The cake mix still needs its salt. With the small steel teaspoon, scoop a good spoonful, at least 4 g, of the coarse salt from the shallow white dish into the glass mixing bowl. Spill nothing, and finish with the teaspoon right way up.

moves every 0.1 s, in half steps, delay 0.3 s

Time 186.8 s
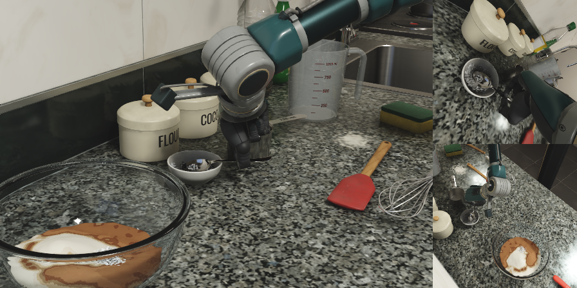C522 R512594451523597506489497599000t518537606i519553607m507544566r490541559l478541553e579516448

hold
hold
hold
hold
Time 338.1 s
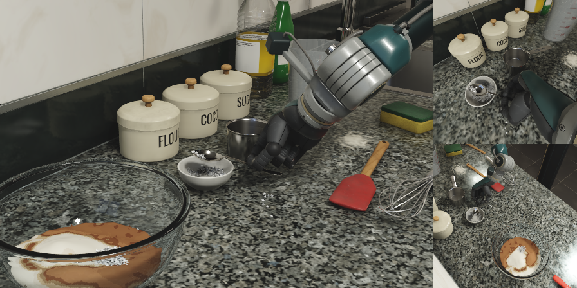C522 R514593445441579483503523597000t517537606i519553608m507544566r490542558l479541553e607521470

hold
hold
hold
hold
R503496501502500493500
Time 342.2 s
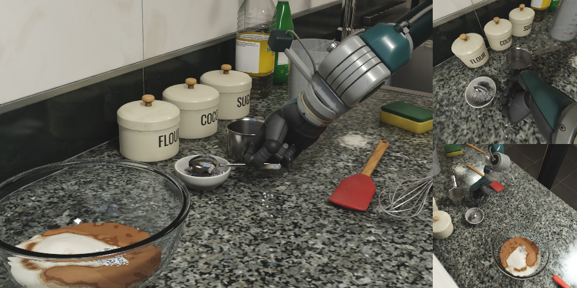C522 R513593447440577477497527596000t517539606i519552608m507544566r490542558l479541553e610521471

R502482499
R504478499
R501476497
R501476497
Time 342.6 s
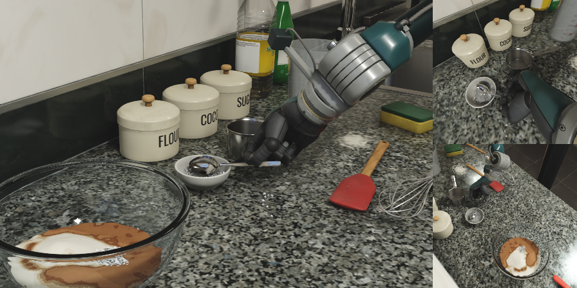C522 R513592447440577477497527596000t519538606i520552608m507544566r490542558l479541553e610521471

R501482497
R504488499
R504492499
hold
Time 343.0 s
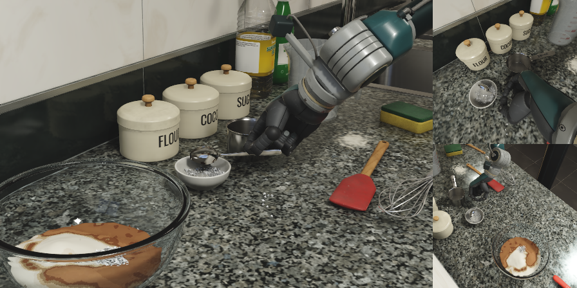C522 R513587447440577477497527596000t519538606i520552608m507544566r490542558l479541553e611520472

hold
hold
R503494497500496500500
R505490496500492500500
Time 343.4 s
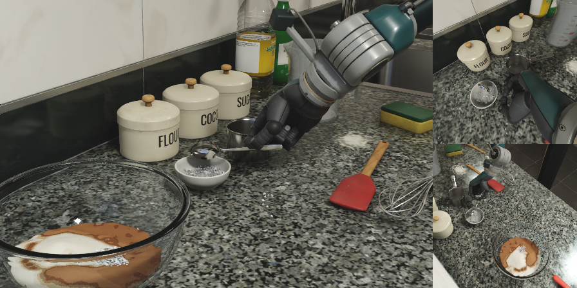C522 R513586447441577477497527596000t519538606i520552608m507544566r490542558l479541553e612519472

R509486497500486500500
R516486496502480499500
R522488496502474499500
R525492499501468497500
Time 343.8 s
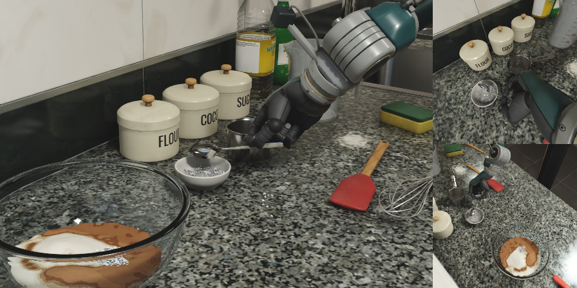C522 R514585447442577474493527596000t519538606i520552608m507544566r490542558l479541553e613519473

R528496500501466497500
R529498498501464497500
R530500500501464497500
R529500502501464497500e535488508
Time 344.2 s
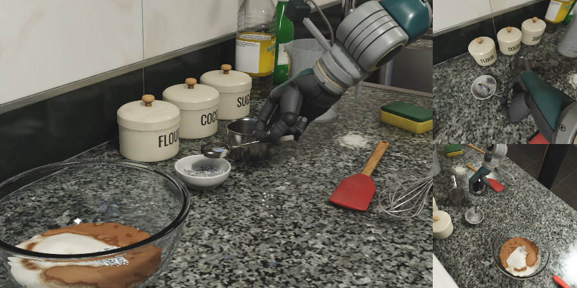C522 R518583446450578463473526593000t519538606i520552608m507544566r490542558l479541553e619515475

R529504504501466497500e533492509
R528506507501466497500
R526508512501464497500
R526512514501464497500
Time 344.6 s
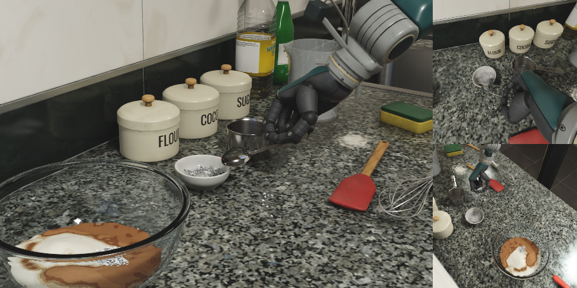C522 R525584446463580452450526583000t519538606i520551608m507544566r490542558l479541553e628512477

R526512512501464497500
R526514512501464497500
R526512514502466499500
R526512512502466499500
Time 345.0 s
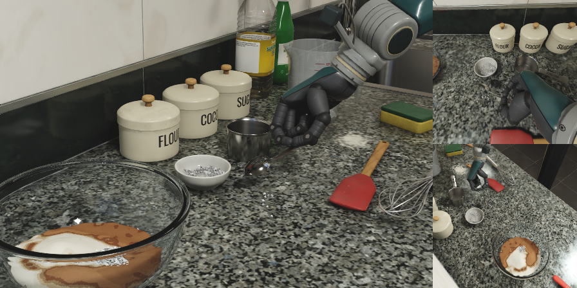C522 R531586449479581445430527567000t519538606i520551608m507544566r490542558l479541553e633510478

R522514509503468497500
R519514506503472497500
R514516503504482494500
R509516501508490493500t499503499
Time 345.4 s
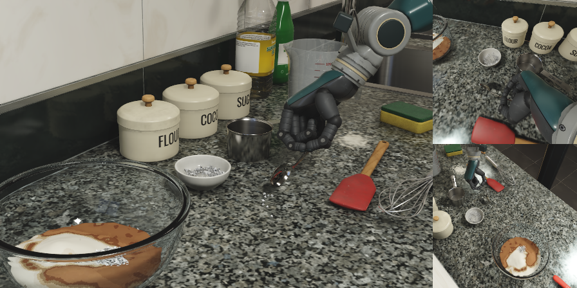C522 R536589452494582442416527547000t519538606i520551608m507544566r490542558l479541553e635508478

R506516500508496493500
R504518500508500493500
R502518499508500493500
R502516499508500493500
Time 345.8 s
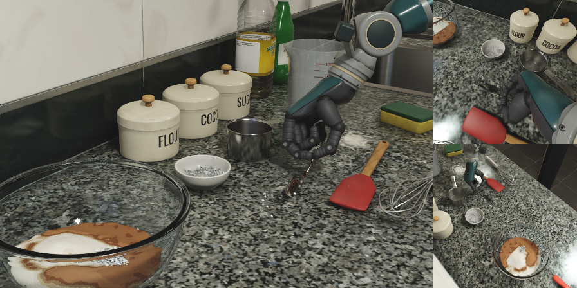C522 R539593453505584446412530538000t519538606i520551608m507544566r490542558l479541553e633509478

R504510499506502493500
R503506497
R503502497502500499500
hold
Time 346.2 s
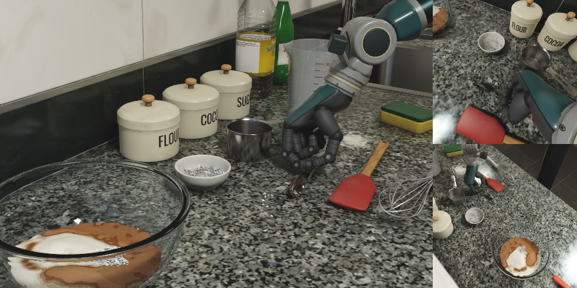C522 R539597454510586450414532540000t518538606i520551608m507544566r490542558l479541553e630511478

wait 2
Rt500501500i500499500
Rt500499500i500501500
Rt500498500i500502500
Rt500497500i500504500m500500501r500500501l500500501
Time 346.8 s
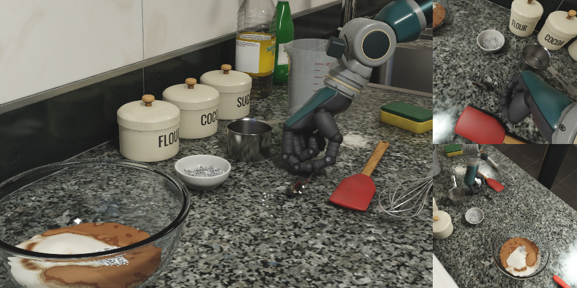C522 R539598454510587451415533540000t518538606i520551608m507544566r490542558l479541553e630511478

Rt500493501i499509500m500500503r500499502l500499502
Rt500492501i498510500m500500506r500498503l500498503
Rt500496500m499500506r500498504l500498503
Rr500498503l501499503
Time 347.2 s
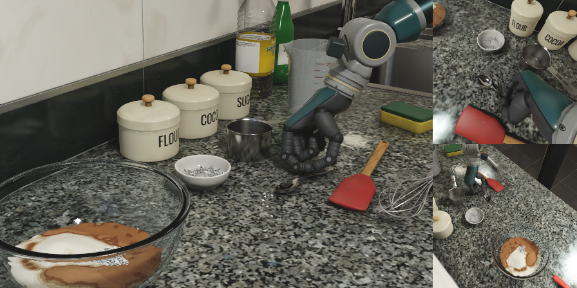C522 R539598454510587451415533540000t518536606i520553608m507544566r490542558l479541553e630511478

Rm500500503r500500502
Rr500500502l501500502
R499498498m500500501
R498496501r500500502l500500502
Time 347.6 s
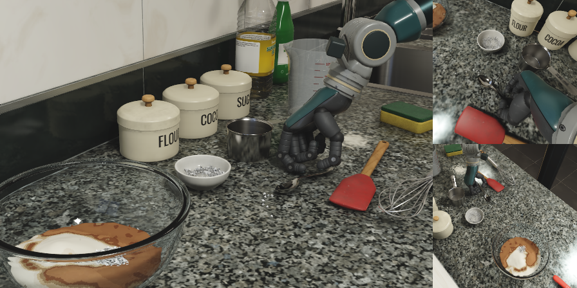C522 R539598454510587451415533540008t518530607i518563608m506544572r490539563l478539557e630511478

R498494501
R498494501r500501501
R499496498507500502500
R501496497515500505500
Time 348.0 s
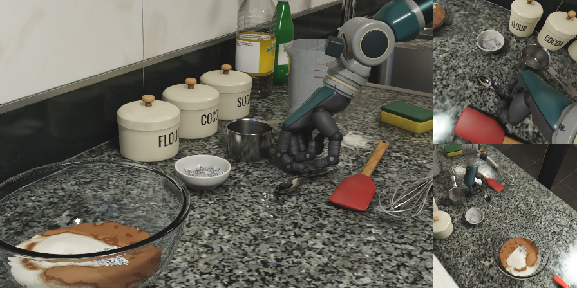C522 R539598454510587451415533540008t518530607i518563608m506544574r490539565l479539559e630511478

R503496497522502509500
R503498497528504511500
R503498497529504510500
R503496497530502512500
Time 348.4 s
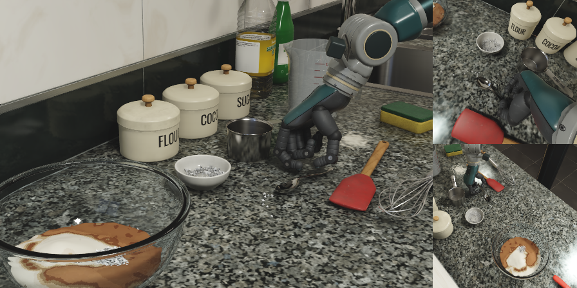C522 R538597455508590458414528543008t518530607i518563608m506544574r490540566l479539560e630511478

R503496497530502512500
R503498497530504512500
R501500497530504512500
R501500497529502510500
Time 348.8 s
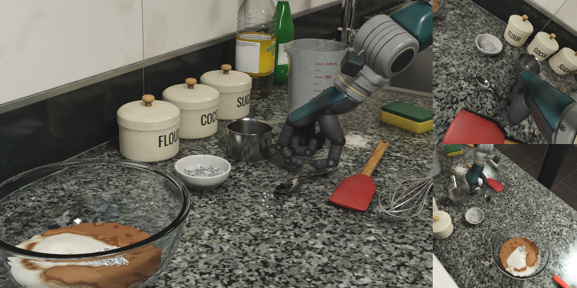C522 R538597455499598479414510549008t518530607i518563608m506544574r490540566l479539560e631510478

R501500497525502510500
R501498497518502508500
R503498497510502503500
hold
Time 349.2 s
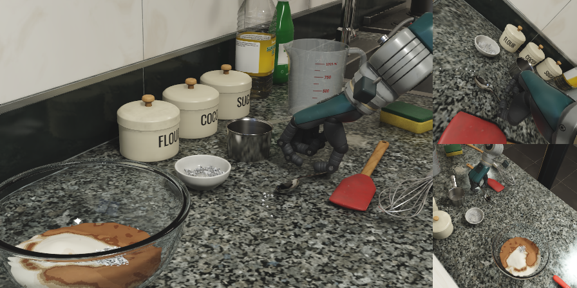C522 R538597456491600501415492552008t518530607i518563608m506544574r490540566l479539560e629511478

hold
R502498499
Rt500501500
R504498499497504497500t500503499i500497499m500500499r500500499l500500499
R506498498493510492500t500501500i500498500m500500501r500500501l500501500
R505498496488516485500t500502499i500498499m500500499r499500500l500500499
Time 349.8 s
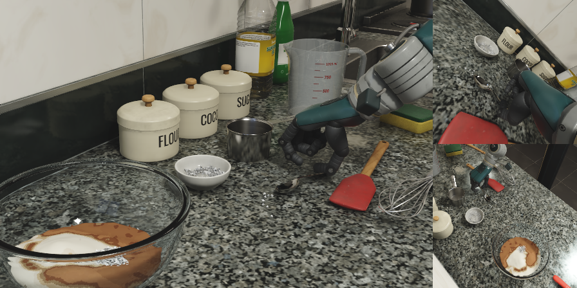C522 R538597456489599507416487552008t518530607i518563608m506544574r490540566l479539560e627512477

R507500495486522480500t499500500i500500501m500500501r500500501l500500501
R509502495486522480500
R509502495487520481500t500499500
R507506497491512488500
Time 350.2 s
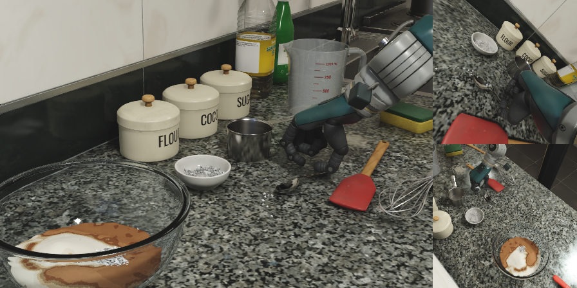C522 R538597456495600502419495558005t518532606i518562607m506543574r490540566l479539559e626513477

R504510499496506495500i500500499
R504510499
R504508499
R501504497500500500500
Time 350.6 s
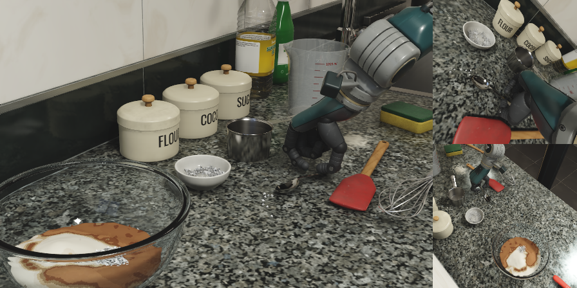C522 R540598454508599492428511569005t517532606i518562608m506543574r490540566l479539560e623514476

R501500497
hold
hold
Rt500504500i500495500
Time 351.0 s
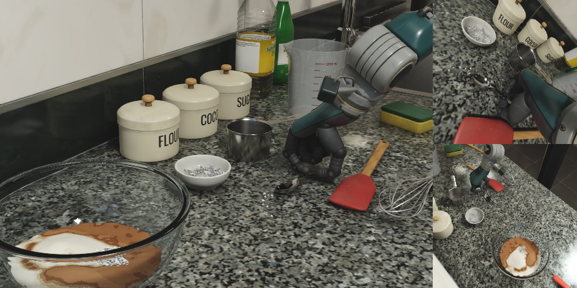C522 R540600454508599492429512570005t518532606i518562607m506543574r490540566l479539560e622515476

hold
hold
Rt500502500i501495500
Ri501495500
Rt500501500i501495500
